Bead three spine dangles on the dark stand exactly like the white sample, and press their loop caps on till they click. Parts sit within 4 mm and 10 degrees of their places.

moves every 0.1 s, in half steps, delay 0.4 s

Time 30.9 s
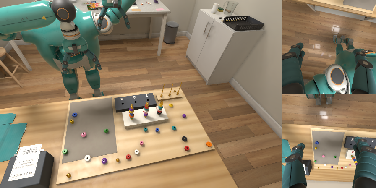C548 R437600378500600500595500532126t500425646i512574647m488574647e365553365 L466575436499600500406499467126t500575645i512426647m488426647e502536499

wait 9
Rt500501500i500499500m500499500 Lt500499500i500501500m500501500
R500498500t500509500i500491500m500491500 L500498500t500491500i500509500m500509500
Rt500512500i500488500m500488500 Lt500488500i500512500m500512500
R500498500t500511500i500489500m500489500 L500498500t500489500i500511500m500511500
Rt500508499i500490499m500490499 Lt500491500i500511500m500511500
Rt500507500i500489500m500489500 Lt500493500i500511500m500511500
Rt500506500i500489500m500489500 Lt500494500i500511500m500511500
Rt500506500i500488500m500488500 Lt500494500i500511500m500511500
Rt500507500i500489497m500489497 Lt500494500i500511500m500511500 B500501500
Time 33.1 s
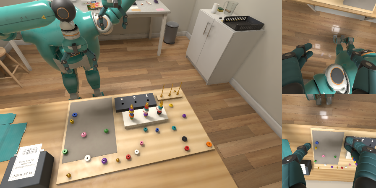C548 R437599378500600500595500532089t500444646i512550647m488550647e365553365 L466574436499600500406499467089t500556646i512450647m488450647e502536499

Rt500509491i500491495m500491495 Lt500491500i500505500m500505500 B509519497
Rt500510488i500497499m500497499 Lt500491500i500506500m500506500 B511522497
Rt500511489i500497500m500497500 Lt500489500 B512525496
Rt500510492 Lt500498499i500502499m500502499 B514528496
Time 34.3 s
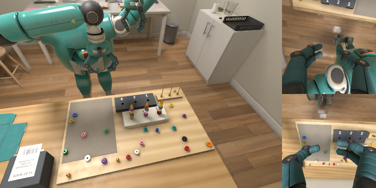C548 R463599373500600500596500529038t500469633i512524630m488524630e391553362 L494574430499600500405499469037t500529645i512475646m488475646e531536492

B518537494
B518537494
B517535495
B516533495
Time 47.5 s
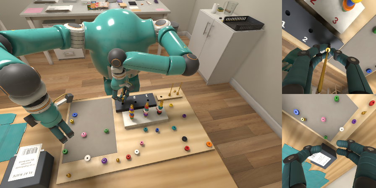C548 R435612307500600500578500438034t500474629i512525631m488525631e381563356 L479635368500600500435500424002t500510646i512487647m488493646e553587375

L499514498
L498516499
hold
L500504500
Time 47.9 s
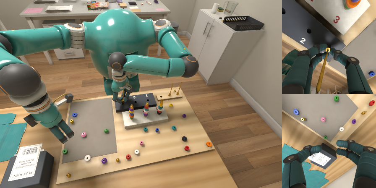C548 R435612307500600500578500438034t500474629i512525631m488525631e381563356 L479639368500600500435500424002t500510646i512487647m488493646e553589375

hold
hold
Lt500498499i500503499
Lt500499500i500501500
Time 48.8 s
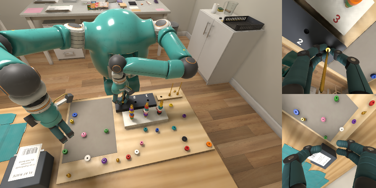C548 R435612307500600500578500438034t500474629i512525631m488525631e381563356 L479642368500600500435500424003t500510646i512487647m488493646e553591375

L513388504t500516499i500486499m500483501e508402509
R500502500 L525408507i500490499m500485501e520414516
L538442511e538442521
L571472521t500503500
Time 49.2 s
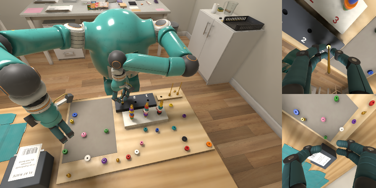C548 R435612307500600500578500438034t500474629i512525631m488525631e381563356 L479635368500600500435500424009t500513646i512484647m488490646e553586375

L601492532m500498500
L618500537
L622504538
L624504538
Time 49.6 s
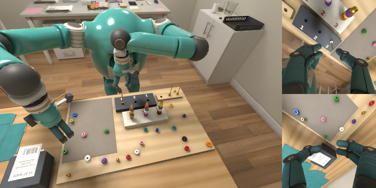C548 R435612307500600500578500438034t500474629i512525631m488525631e381563356 L485616370500600499435500424038t500528645i512473646m488474647e558568378

L626504539
L626504539502500501500e599498625
L620504537
L596504528
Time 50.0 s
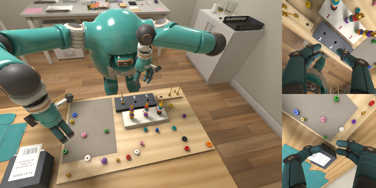C548 R436612307500600500578500438034t500474629i512525631m488525631e381563356 L509615377500600499435499424040t500529645i512472646m488472647e581569390

L571506521
L536504511
hold
L500500500
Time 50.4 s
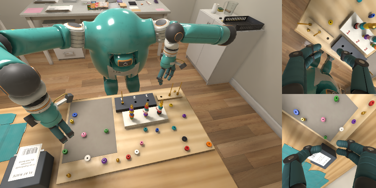C548 R436612307500600500578500438034t500474629i512525631m488525631e381563356 L536616385499600499435498424040t500529646i512472646m488472647e603570417

hold
L500504500t500496500i500504500m500505500
L501524498t500495500i500505500
L499552498t500495500m500505500
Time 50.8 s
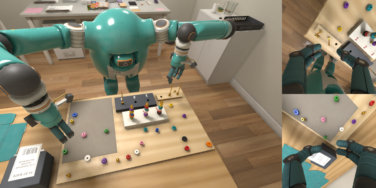C548 R435612307500600500578500438034t500474629i512525631m488525631e381563356 L545617388499600499435499424040t500529646i512472646m488472647e608569429

L498582499t500495500i500505500m500505500
L500598500501500498500t500495500i500504500m500505500
L502588501t500495500i500504500m500505500
L500568500t500495500i500504500m500505500e501524496
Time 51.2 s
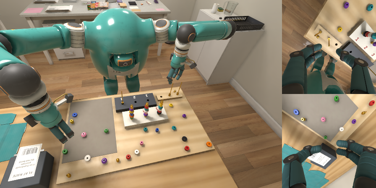C548 R435612307500600500578500438034t500474629i512525631m488525631e381563356 L545619388500600499435499424034t500526645i512475646m488475647e608570428

L499546502t500495500i500504500m500505500
L499530502t500495500i500504500m500505500
L500514500t500495500i500504500m500505500
Lt500495500i500504500m500506500
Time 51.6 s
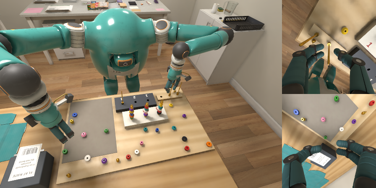C548 R436612307500600500578500438034t500474629i512525631m488525631e381563356 L545637387500600500435500424023t500520645i512479646m488480647e609578427

Lt500495500i500504500m500506500
L500500500t500495500i500505500m500506500
Lt500495500i500505500m500506500
Lt500499500i500501500m500501500
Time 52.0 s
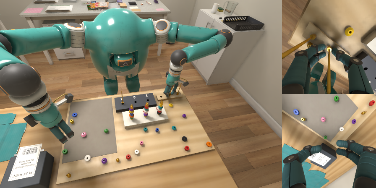C548 R435612307500600500578500438034t500474629i512525631m488525631e381563356 L545645388500600500435500424013t500515645i512484646m488486647e609581427

Lt500496498i500503499m500502499
Li500503498m500501498
Lt500494497i500505498m500504498
Lt500495498m500503499
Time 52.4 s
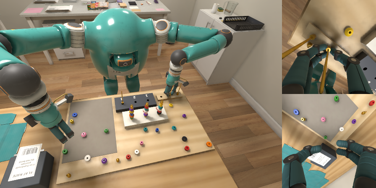C548 R435612307500600500578500438034t500474629i512525631m488525631e381563356 L545644387500600500435500424004t500511646i512487647m488492647e609581426

hold
L502492501
L500482500i500506498
L500464500
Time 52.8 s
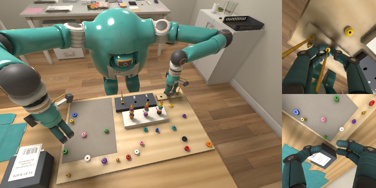C548 R435612307500600500578500438034t500474629i512525631m488525631e381563356 L545645387500600500435500424002t500510645i512487647m488495645e609581426

L498450499
L487450494t500497499i500505498m500499500
L470458489
L433476479
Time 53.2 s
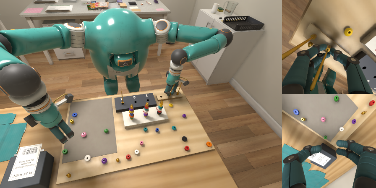C548 R435612307500600500578500438034t500474629i512525631m488525631e381563356 L545643387500600500435500424000t500509645i512487647m488497645e609580427

L401492467e442516383
L382500461e421516371
L380500461e409512382
L378502460
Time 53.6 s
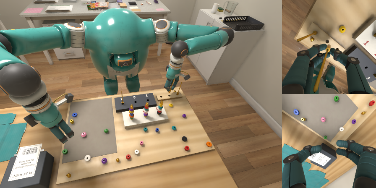C548 R436612307500600500578500438034t500474629i512525631m488525631e381563356 L542633386500600500435500424001t500509645i512487647m488496645e607577423

L384502462
L403508470498500501500
L430510477
L462508489
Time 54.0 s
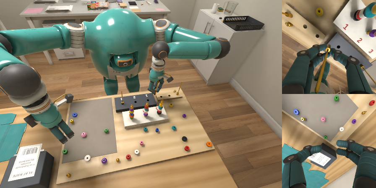C548 R435612306500600500578500438034t500474629i512525631m488525631e381563356 L519632379500600500435501424001t500509645i512487647m488496645e591580397

hold
hold
hold
L502512499
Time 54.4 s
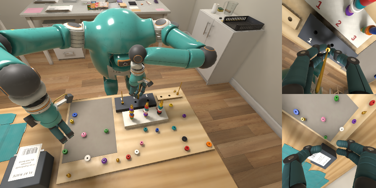C548 R435612306500600500578500438034t500474629i512525631m488525631e381563356 L498633372500600500435500424001t500509645i512487647m488496645e571582382

L502522499
L502522499
L500518500
L500516500
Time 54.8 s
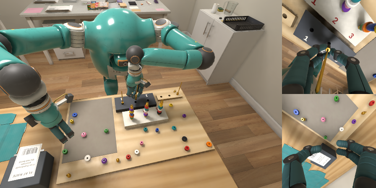C548 R436612307500600500578500438034t500474629i512525631m488525631e381563356 L496633372500600500435500424001t500509645i512487647m488496645e570582382

L501514498
L499516498
L499516498
L499510498
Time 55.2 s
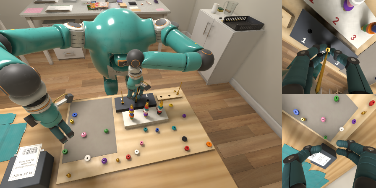C548 R435612307500600500578500438034t500474629i512525631m488525631e381563356 L496638372500600500435500424001t500509645i512487647m488496645e571585382

hold
hold
hold
L500502500t500499499i500503499
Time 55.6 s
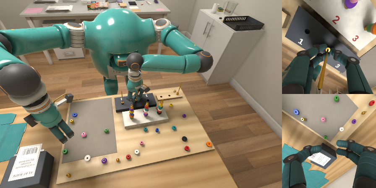C548 R435612307500600500578500438034t500474629i512525631m488525631e381563356 L496641371500600500435500424001t500509645i512487647m488496645e570587382

Lt500501500i500501500
L500500500t500502500i500498500m500498500
L500492500t500503500i500497500m500497500
L500468500t500504500i500496500m500495500
L502440501t500508500i500492500m500489501
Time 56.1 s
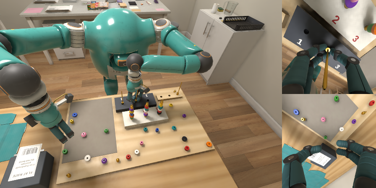C548 R435612307500600500578500438034t500474629i512525631m488525631e381563356 L496642371500600500435500424001t500510645i512487647m488496645e570587382

L506408502500502500500t500516500i500485500m500481501
L513390504500504500500t500515500i500488500m500482501
L522408509500506500500i500493500m500487501e514440515
L536440513502510499500e532448526
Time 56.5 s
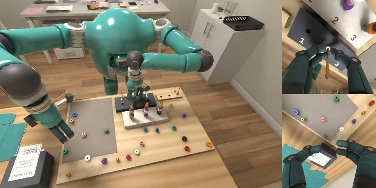C548 R435612306500600500578500438034t500474629i512525631m488525631e381563356 L496637371500600500435499424008t500513645i512484647m488493645e570586382

L565470521502520499500m500497500e557460546
L592488529502528501500e585486566
L608502536502532501500e595506582
L617504536500536500500m500499500
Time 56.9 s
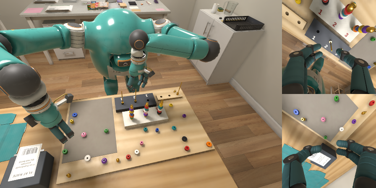C548 R435612307500600500578500438034t500474629i512525631m488525631e381563356 L500617373500600499432499427038t500529646i512472647m488474646e572574383

L618506539502536499500
L616504538502536499500
L616504538502536499500
L612504537502534499500
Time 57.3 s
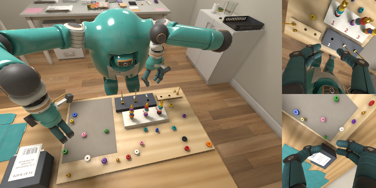C548 R436612306500600500578500438034t500474629i512525631m488525631e381563356 L520615379499600499418499443040t500529646i512472647m488473646e589569397

L593506531500528500500
L567506521500522500500
L535502510501512498500
L512500503
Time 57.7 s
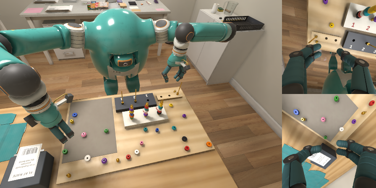C548 R436612307500600500578500438034t500474629i512525631m488525631e381563356 L546616387499600500406500467040t500529646i512472647m488472646e606570424

hold
hold
L499524498t500496500i500505500m500504500
L499554496t500495500i500506500m500505500
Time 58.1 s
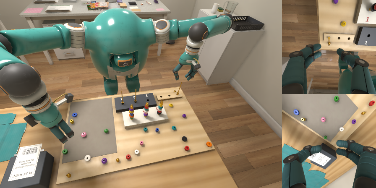C548 R435612307500600500578500438034t500474629i512525631m488525631e381563356 L558617391500600500402500479040t500529646i512472647m488472646e611567444

L501582498t500495500
L500598500t500495500i500506500m500505500
L500588500t500495500i500506500m500504500e504520495
L500570500t500495500i500506500m500504500
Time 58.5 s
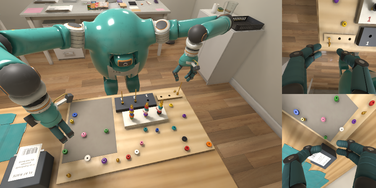C548 R435612307500600500578500438034t500474629i512525631m488525631e381563356 L558620391500600500402500479037t500528646i512473647m488474646e611568444

L500544500t500495500i500506500m500505500
L499530502t500495500i500506500
L500514500t500495500i500506500m500504500
L500504500t500495500i500506500m500505500
